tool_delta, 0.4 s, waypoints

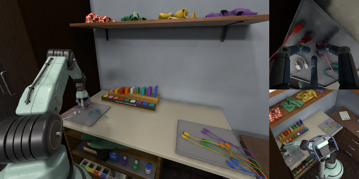R -423 534 880, 0 100 -1, 97 -1 -26, 24, tips 0 -20 133, 17 10 133, -17 10 133. Base. Camera 551, 0 40 92, 100 0 0

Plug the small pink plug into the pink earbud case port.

R503502503500500500501t500500500i500500500m500500500 B500500500
